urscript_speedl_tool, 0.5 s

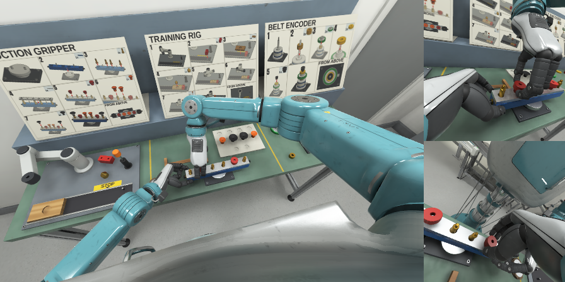R -36 528 261, -1 100 0, -2 0 -100, 29, tips 15 25 125, 21 69 126, 4 70 125. L -86 570 247, 76 62 20, 25 0 -97, 17, tips 15 -25 124, 14 -69 125, 6 -45 63. Base. Head -14 54. Camera 615, 0 81 58, 100 0 0

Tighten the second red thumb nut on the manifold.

speedl(in_tool([0.000, 0.000, 0.000, -0.01, 0.00, -0.78]), a=5) # right
rq_move(178) # right
set_thumb([0.000, 0.000, 0.000]) # right
set_index([0.000, 0.000, 0.000]) # right
set_middle([0.000, 0.000, 0.000]) # right
speedl(in_tool([0.000, 0.000, 0.000, 0.00, 0.00, 0.00]), a=5) # left
rq_move(252) # left
set_thumb([0.000, 0.000, 0.000]) # left
set_index([0.000, 0.000, 0.000]) # left
set_middle([0.000, 0.000, 0.000]) # left
set_base([0.000, 0.000, 0.000])
set_head([0.00, 0.00])
